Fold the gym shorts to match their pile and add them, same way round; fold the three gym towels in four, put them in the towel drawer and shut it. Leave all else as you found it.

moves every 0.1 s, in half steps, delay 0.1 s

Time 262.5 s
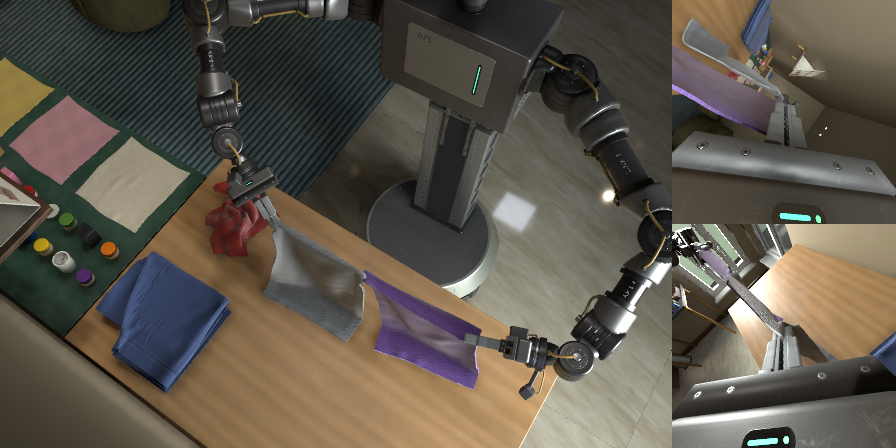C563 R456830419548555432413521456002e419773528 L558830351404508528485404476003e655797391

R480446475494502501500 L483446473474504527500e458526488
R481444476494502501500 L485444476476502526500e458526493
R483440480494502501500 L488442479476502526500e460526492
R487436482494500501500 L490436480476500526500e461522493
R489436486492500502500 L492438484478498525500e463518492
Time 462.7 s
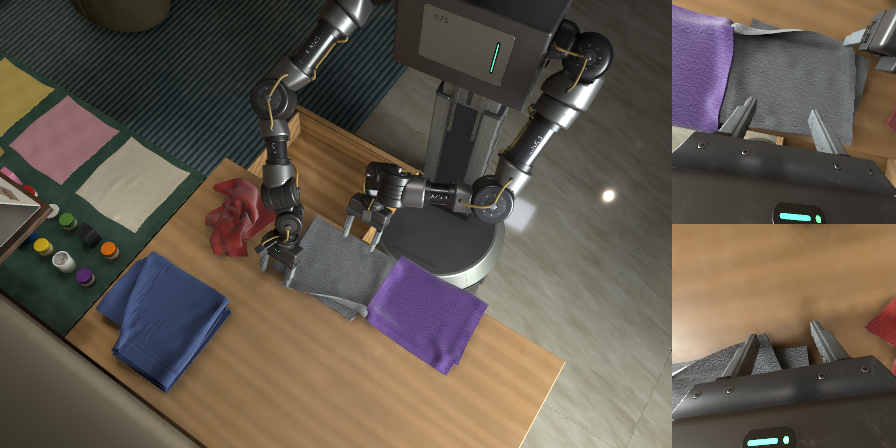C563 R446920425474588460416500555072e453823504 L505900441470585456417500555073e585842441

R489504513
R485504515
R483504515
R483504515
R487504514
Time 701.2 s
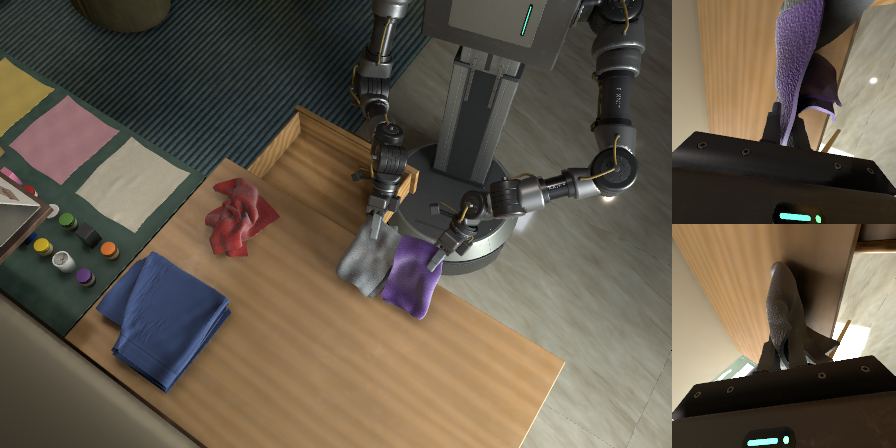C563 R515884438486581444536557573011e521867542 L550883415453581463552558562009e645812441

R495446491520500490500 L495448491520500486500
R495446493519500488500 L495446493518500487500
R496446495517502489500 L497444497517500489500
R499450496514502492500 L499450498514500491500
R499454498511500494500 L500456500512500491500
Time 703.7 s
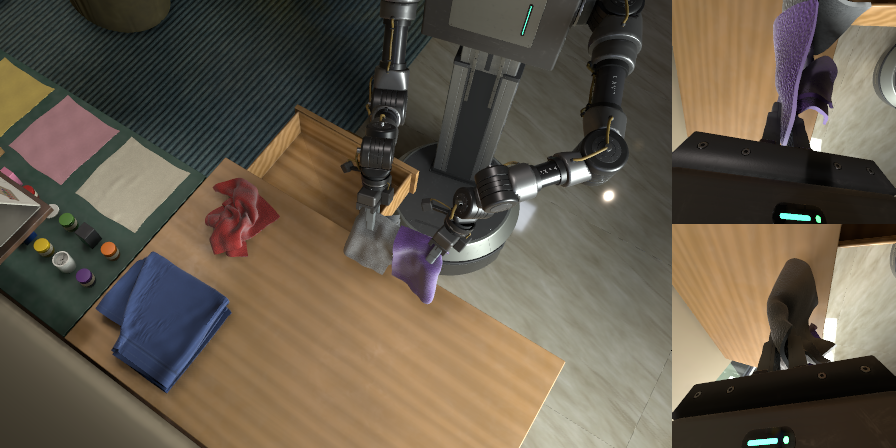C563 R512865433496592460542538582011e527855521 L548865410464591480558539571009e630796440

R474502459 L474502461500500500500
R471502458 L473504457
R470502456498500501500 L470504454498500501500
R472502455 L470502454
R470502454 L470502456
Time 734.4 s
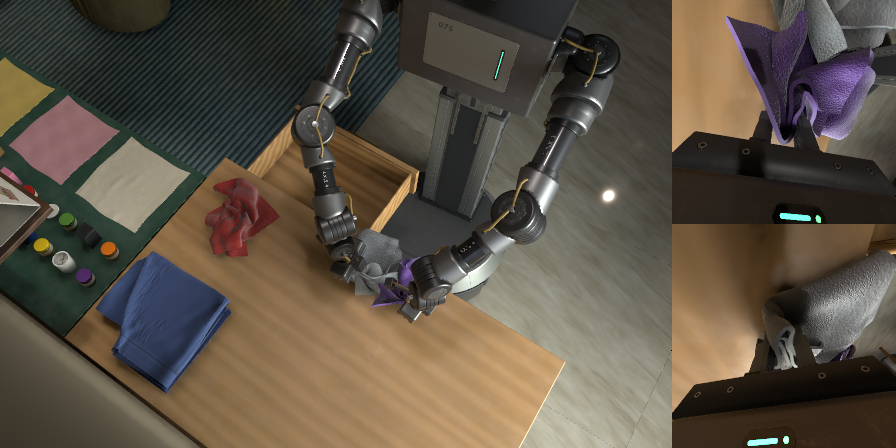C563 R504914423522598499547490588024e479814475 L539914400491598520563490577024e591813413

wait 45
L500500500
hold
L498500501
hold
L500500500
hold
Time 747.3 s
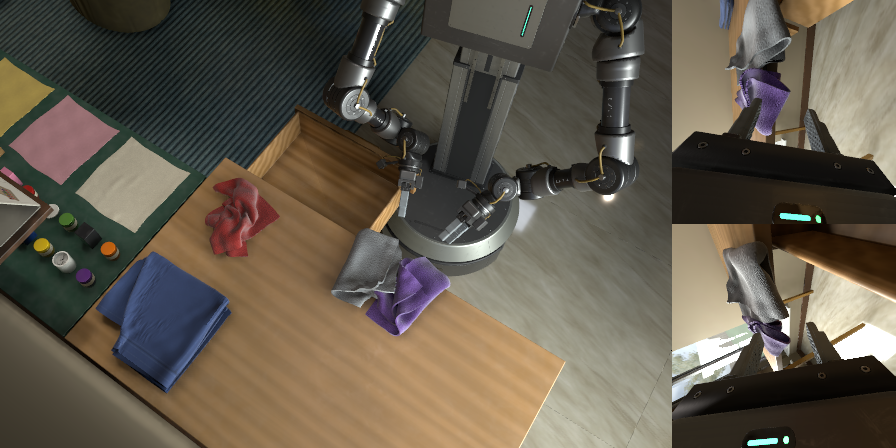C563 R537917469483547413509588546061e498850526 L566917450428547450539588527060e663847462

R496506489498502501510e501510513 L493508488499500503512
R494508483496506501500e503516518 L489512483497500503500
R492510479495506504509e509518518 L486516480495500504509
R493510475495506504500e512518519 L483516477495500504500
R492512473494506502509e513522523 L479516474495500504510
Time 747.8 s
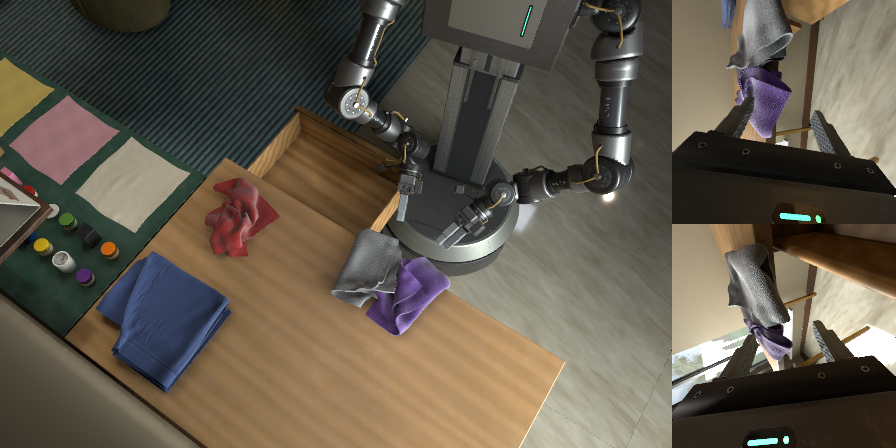C563 R535919465479544413509590543080e499853529 L563920446426544448536590524081e659849464

R489510472493506503500e513522523 L480512471494500502500
R489508470493506505507e517522521 L479510474494500502509
R489506470495508504500e518518519 L479506472493500505500
R488504468496506501500e514514514 L477506472495500504500
R488502464 L472504472
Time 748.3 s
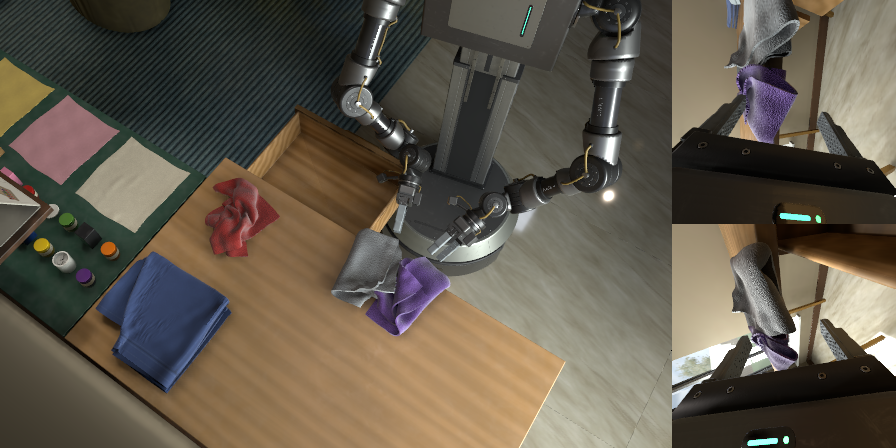C563 R533921457472539412509592538096e503858534 L558922439425538446533592520100e652851466

R488504462 L466502472
R486502458 L464500473
R486502463500500500500 L465500477
R490500474 L477500483
R494496485502500499494 L484496491502500499491
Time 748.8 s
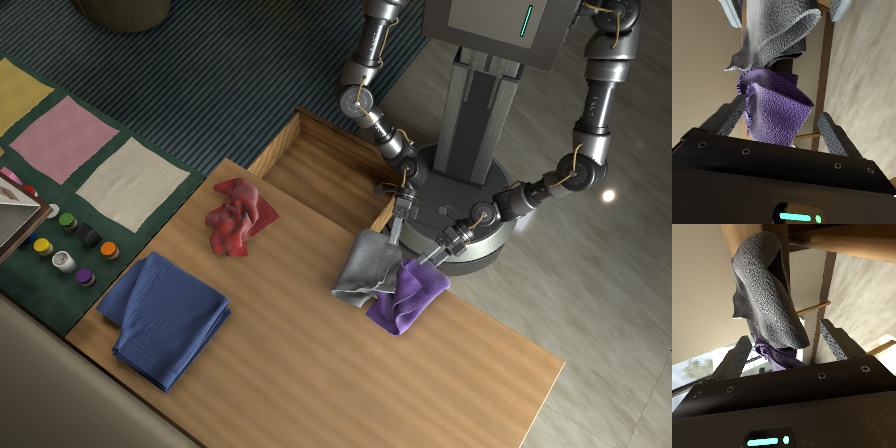C563 R529922448471538412509592537096e503857532 L549923432425538446533592519100e645851467

R497486493504500499500 L494484496503500497500
R499476498506500498490 L500472500505500496484
R500466500505500496500 L504464499505500496500
R499464503505500496482 L503460501505500496481
R499466503507500495500e468476489 L504464500507500495500
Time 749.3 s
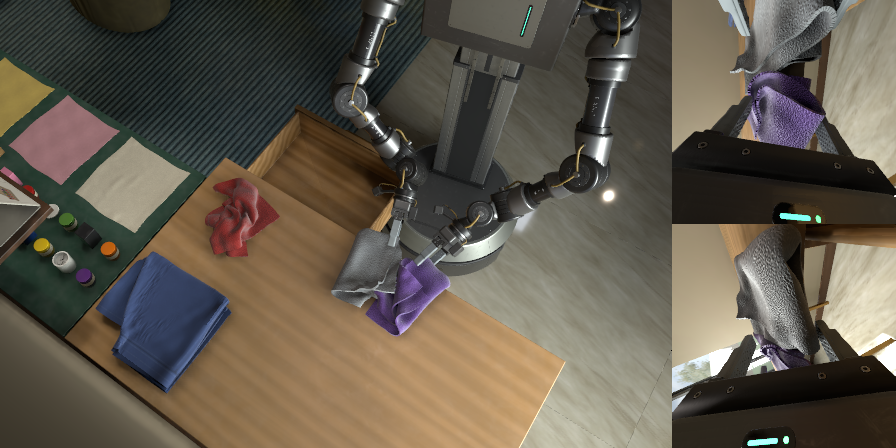C563 R528916446472542414511591540077e497853531 L548917431426542447536591522078e648846461

R500474506507500495486 L503472503507500497486e515470473
R501482504505500496500 L505478502506500498500
R501490504503500497500 L503486503505502496500
R499492503502500499500
hold
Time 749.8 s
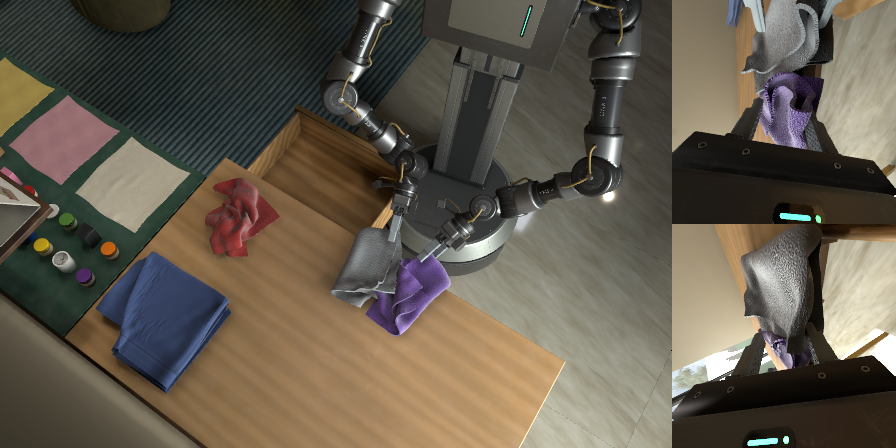C563 R529911447474547416514588544056e493850530 L549911432427547450539588527057e651841456

hold
R501506502500500500490 L503504501500500500490
R501510504500500500480 L503508503500500500480
R502510506 L506510504
R503510507500500500478 L506510504500500500479
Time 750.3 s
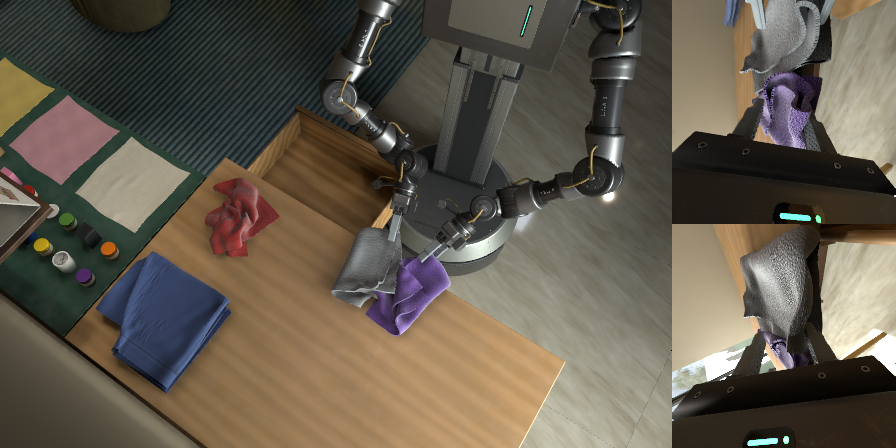C563 R529912448473547416514588545036e493851530 L550912432427547450539588527036e651841456

R503512507 L506512504
R502510506500500500492 L503510503500500500492
R501508504 L503508503
R501508504500500500494 L503508503501500502494
R501508504 L503508503
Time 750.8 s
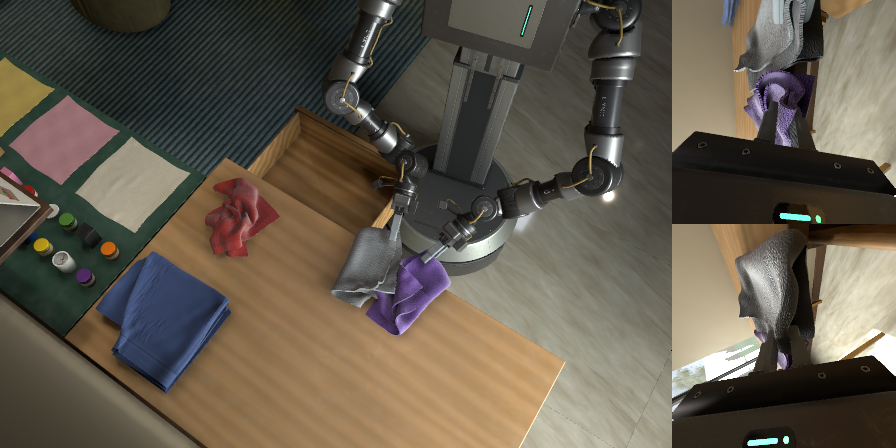C563 R529915449474547416514588545013e494852531 L551915433427547450539588527012e651843458

R501506504500500500496 L503506501500500500497
R501504504 L503506501
R501504502
L501502502
hold
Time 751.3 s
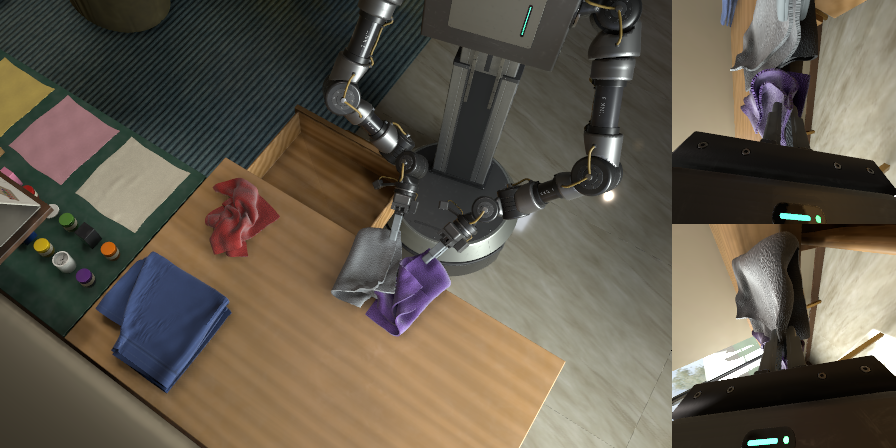C563 R529916450474547416514588545008e495853532 L551916433427547450539588527009e651844458

R501500502
R501500502500500500495 L503500501500500500495
hold
R500500500 L500500500
hold
hold
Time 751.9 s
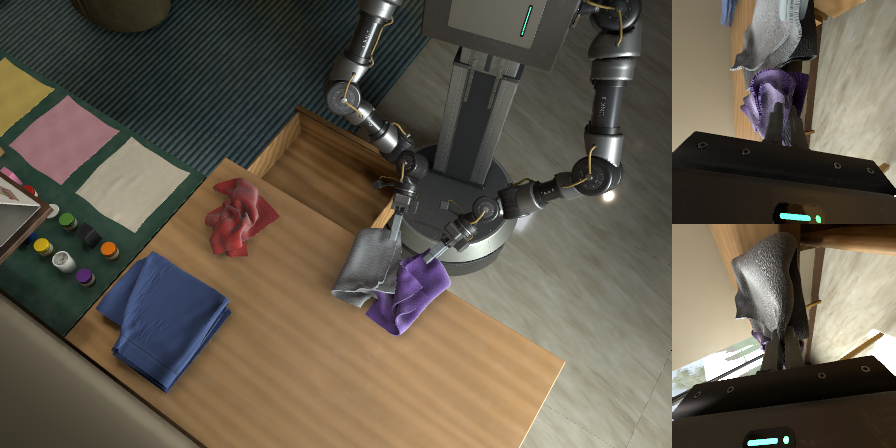C563 R530916450474547416514588545005e495853532 L552916433427547450539588527005e652844458

L500500500
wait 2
R496492501 L504492499
R493484503502500499500 L505484496
R491474505 L508474493502500499500
R487468505502500499500 L509468490
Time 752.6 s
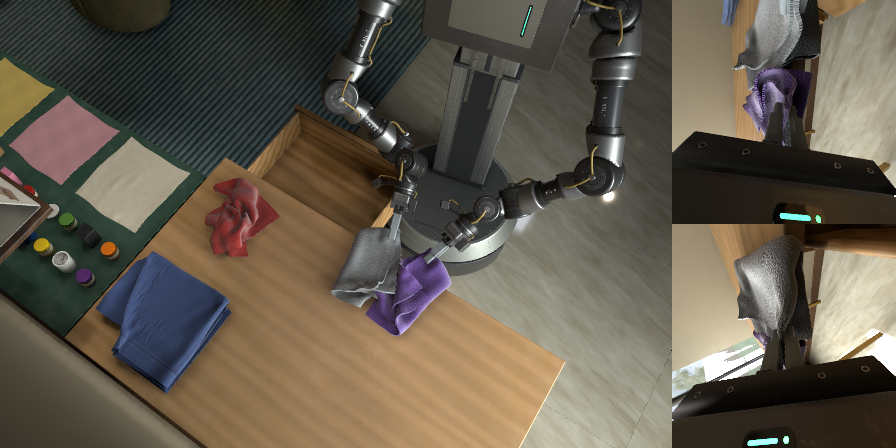C563 R528913451474548416514588546005e492851532 L552913433427548451539588527005e653842457

R485460506503500497500 L511460485503500497500
R483456506503500497500e462470495 L512458487
R481452507 L513452484504500499500
R479452506504498499500 L513450484504500499500e522458473
R478448504 L512446481
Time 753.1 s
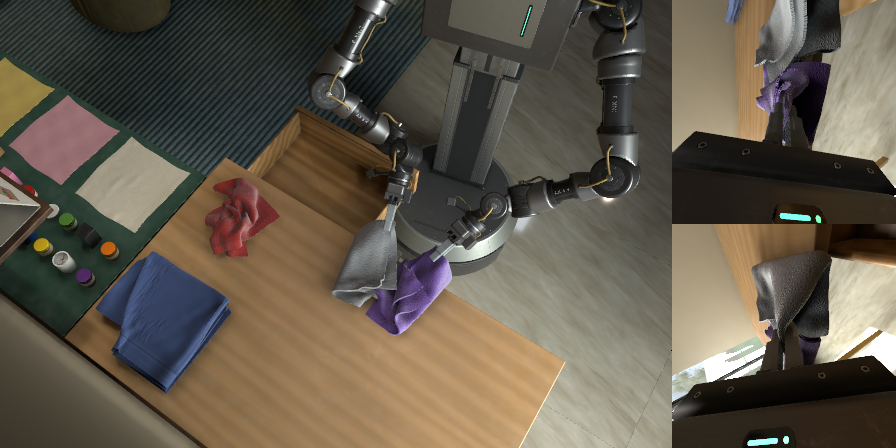C563 R524902453475550417516586548005e483844531 L556902429428550452540587530005e660833450

R475444503504498499500 L509446479504500499500
R477452502 L506452483
R482462498501498497500 L503462484503500497500
R497484493 L491482493501498497500
R507500485502498499500 L480498499
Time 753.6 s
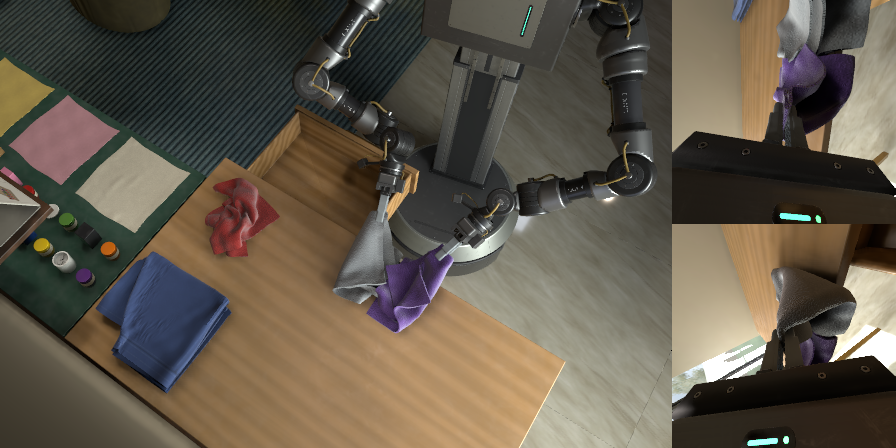C563 R520891452477552418516585550005e475838533 L556891425429552452542585531005e663825446

R519516478502498499500 L468516510502498499500
R527524475500496500500 L461524517500496500500
R528532479 L464532518e454528513
R523536483498498501500 L470536516498498501500e459528516
R520540486496498501500 L475540512497498503500e465532520
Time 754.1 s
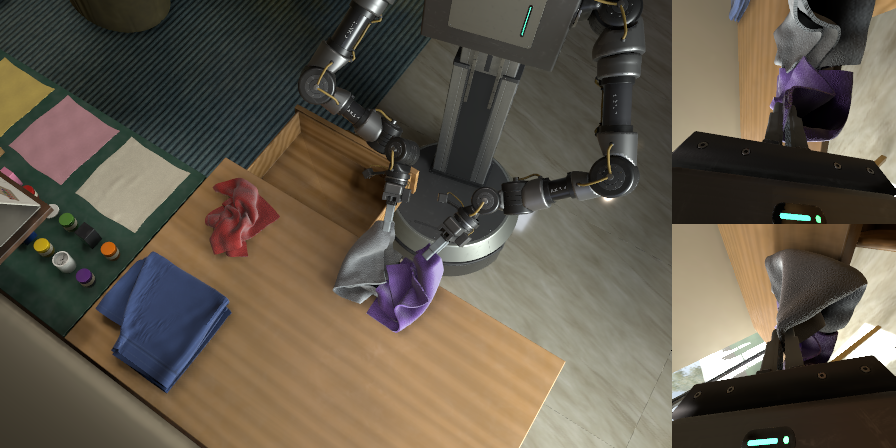C563 R525898446479552417515586550005e481842531 L548898428430552451541586532005e653831449

R518542487 L479544512497498503500e467536525
R517544489497498503500 L483546511496498501500e469536527
R515544490497498503500 L485544510496498501500e472534528
R511544494497498503500 L488542509496498501500e474532527
R509536495496500501500 L492536507497498503500e478528526
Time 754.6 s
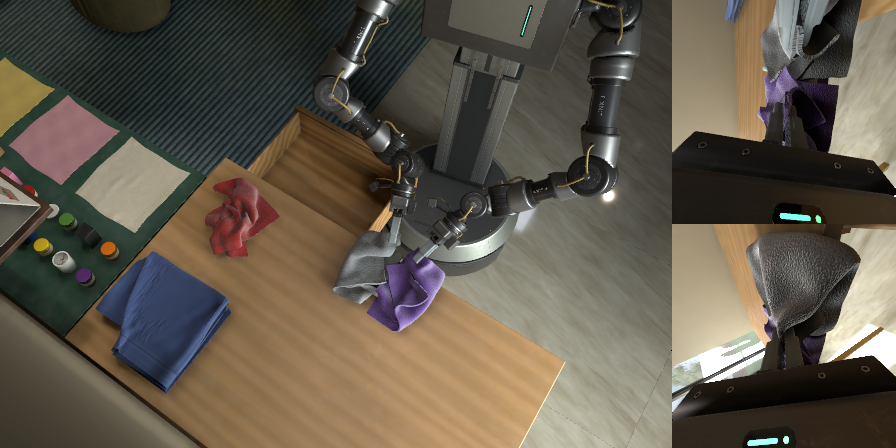C563 R529909443479548415512587547005e490848530 L543909431430549448539587530005e645840456

R507528497 L496528506497498503500e482522520
R504520499499500503500 L497520503
R502512499 L499512503
L498504501500498500500
hold
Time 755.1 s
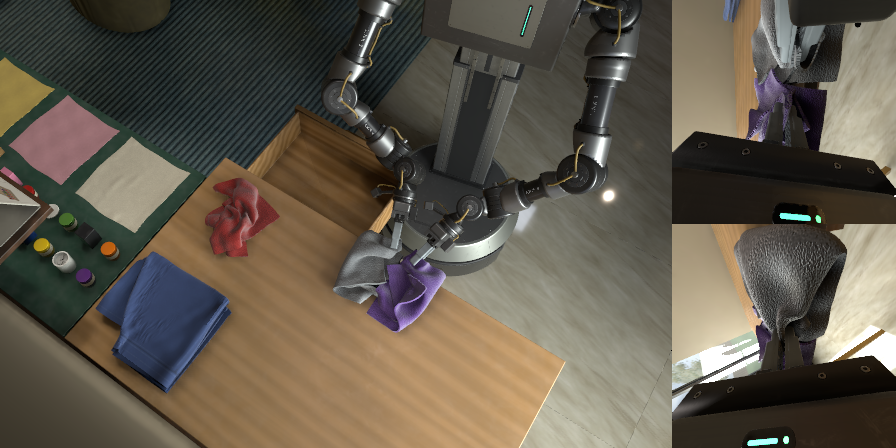C563 R530914443478547415512588546005e494851530 L542914431430547446537588529005e642843459

hold
hold
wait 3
R498500501
hold
R500500500
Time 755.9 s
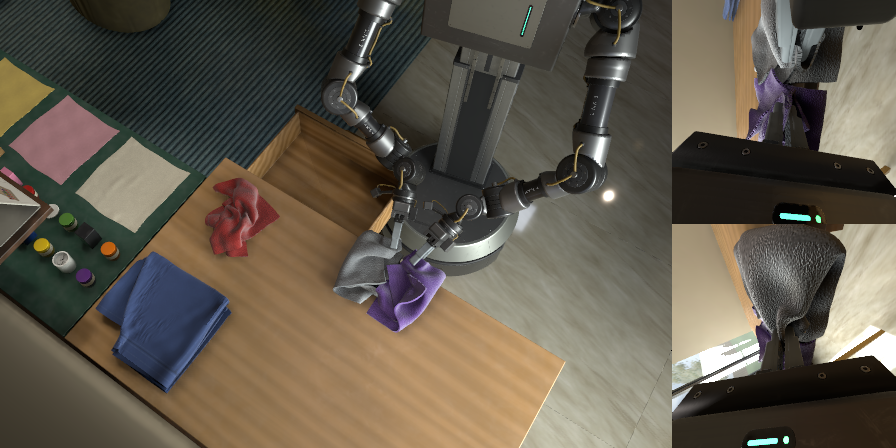C563 R530914443478547415512588546005e493851530 L542914431430547446537588529005e642843459

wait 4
R501500502 L501500502
R504500505 L503502503
R507502506 L505502507
R507502508 L505502509
R508502510 L505502509
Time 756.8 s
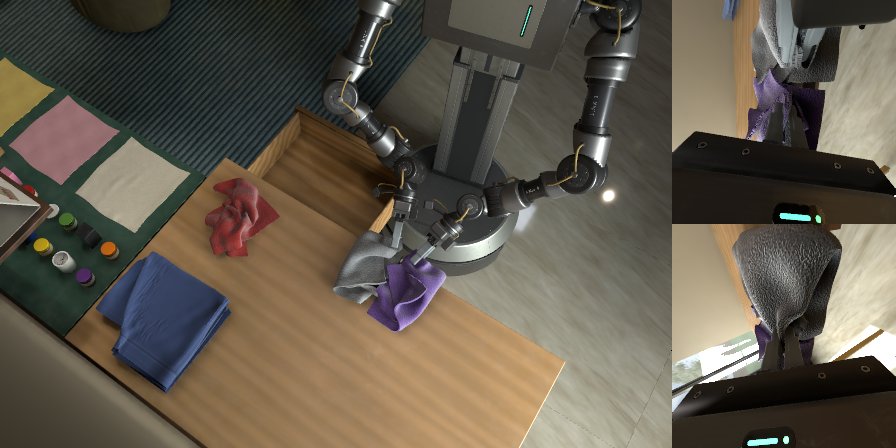C563 R531914444478547415512588546005e494851530 L543914433430547446537588529005e643844459

R508500510 L505502507
R507500506 L504500505
R504500505e502498495 L504500505
hold
hold
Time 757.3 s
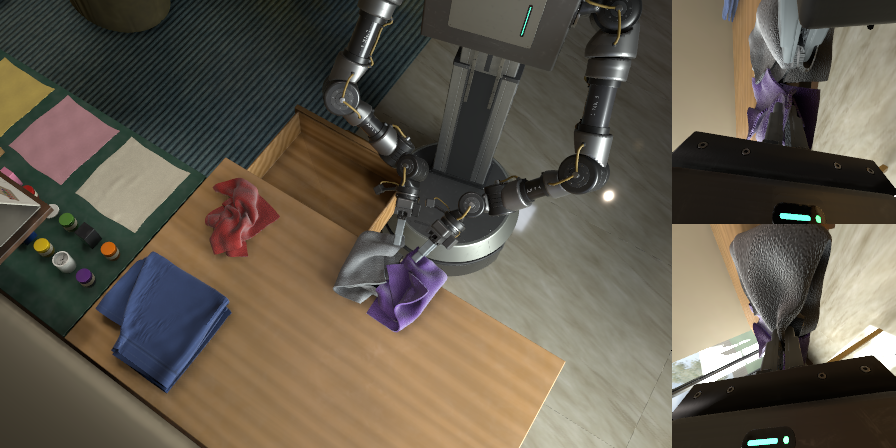C563 R532915446478547415512588546005e495851530 L544914434430547446537588529005e644844459

hold
hold
R499494498500500500517
R500488494
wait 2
L500500500
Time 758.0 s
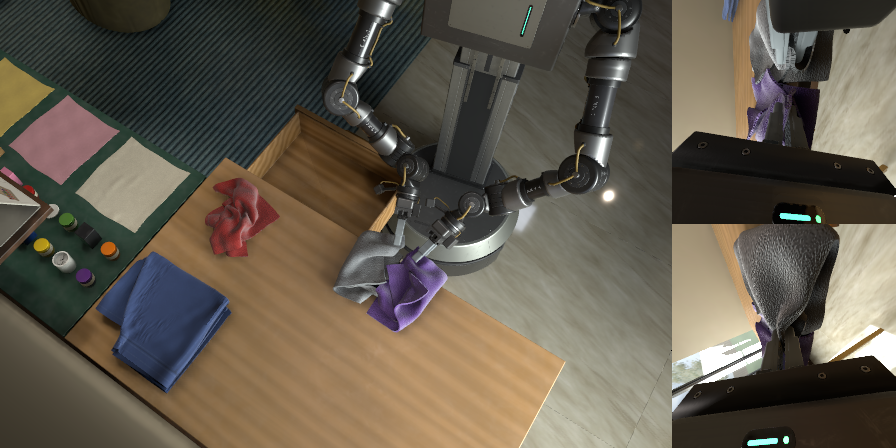C563 R532913445478547415512588546005e494851530 L544914434430547446537588529005e644844459

hold
hold
hold
hold
hold
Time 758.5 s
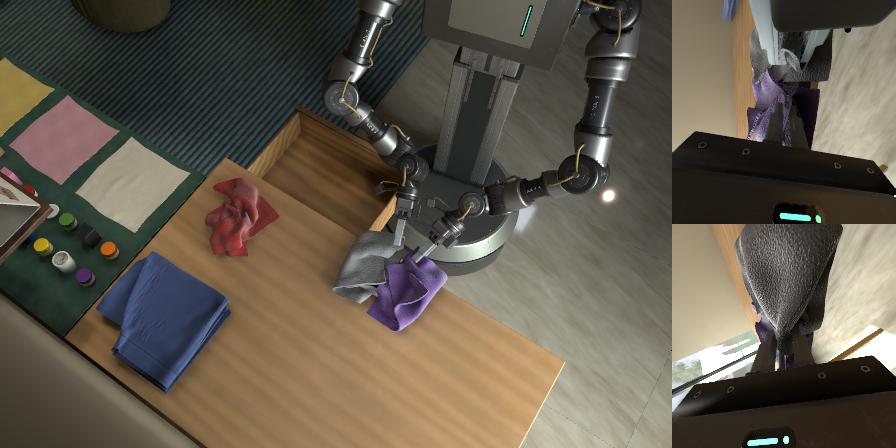C563 R532913445478547415512588546022e494851530 L544915434430547446537588529005e644844459

hold
R498500501
R497500503500500500504
R498500511
R501498519500500500506 L498500501
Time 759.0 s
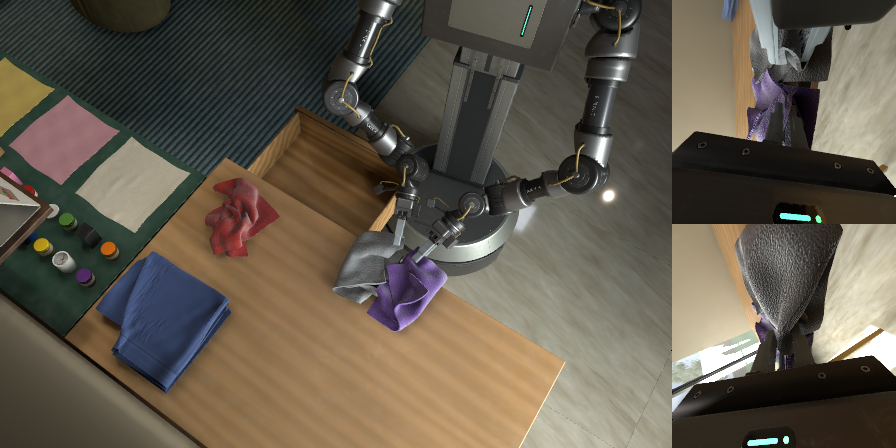C563 R532913445478547415512588546022e494851530 L544915434430547446537588529005e644844459

R505498526
R510498532500500500505 L497500503
R509498535 L495500504
R506498534498502501508 L495500504
R506502532498504501500 L495500504
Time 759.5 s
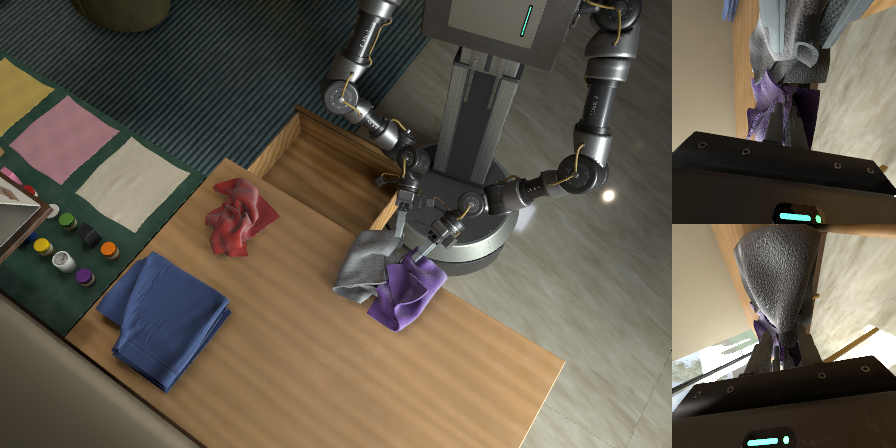C563 R533913453478547415512588546040e494852532 L543915434430547446537588529005e643844460

R508504531498504501509 L495500504
R505504530496504501500e517524523 L493500505
R502506529496504501506e520530535 L493500505
R502508527496504501500e518530536 L493502505
R501506525498504501504e515524528 L495502504
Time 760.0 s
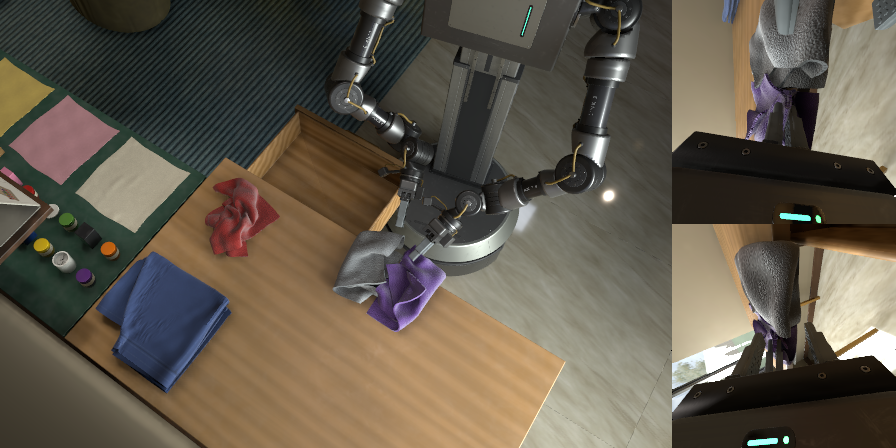C563 R535914461475545414512589543056e498858538 L542915435430547446537588529005e642845461

R501506519499504503500e513518523 L495502504
R501506513e510514520 L494500502
R501504508
hold
hold
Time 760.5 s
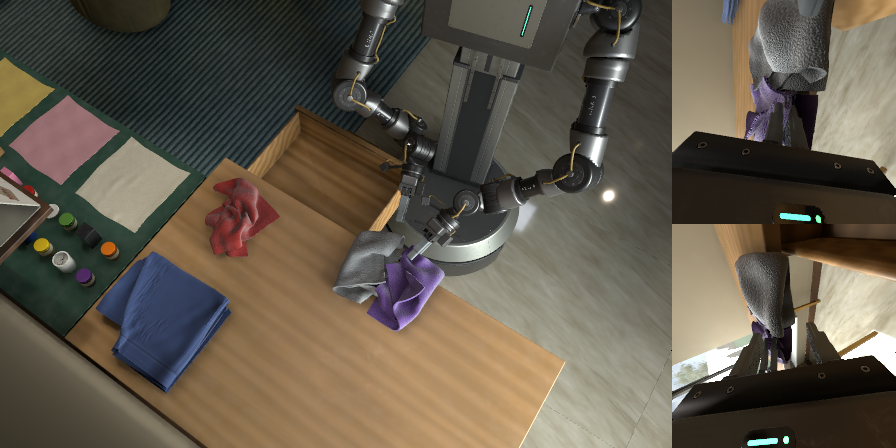C563 R535915465473544415512590543060e500861542 L541915436430547446537588529005e641845461

hold
hold
L497494499500500500517
L497488497
L497490497
hold
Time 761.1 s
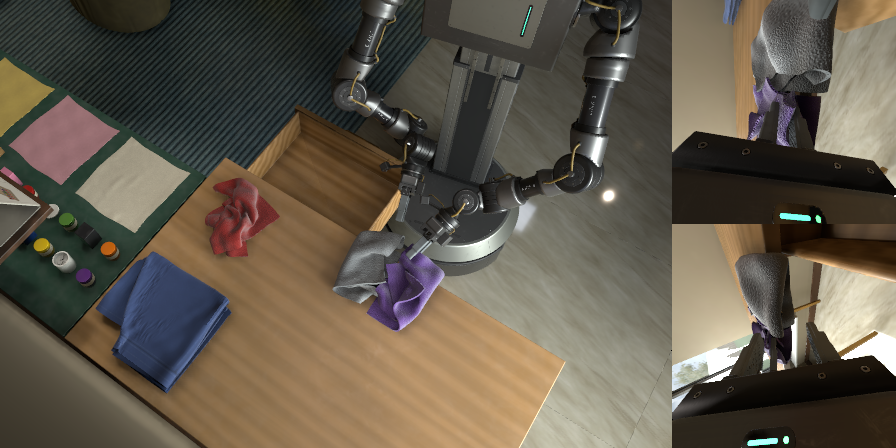C563 R535915465473544415512590543060e500861542 L540913435430547446537588529022e641844460

hold
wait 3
L502500499500500500503
L504500500500500500504
L510498505
L517498511
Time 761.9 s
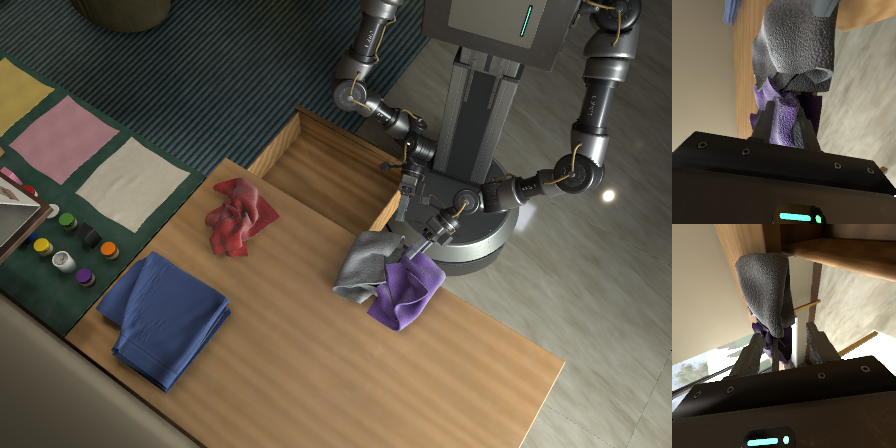C563 R535915465473544415512590543060e500861542 L541913436430547446537588529026e642844460

L524496519
L530496523500500500507
L531496525
L531500520498498501507
L530500516499496503500
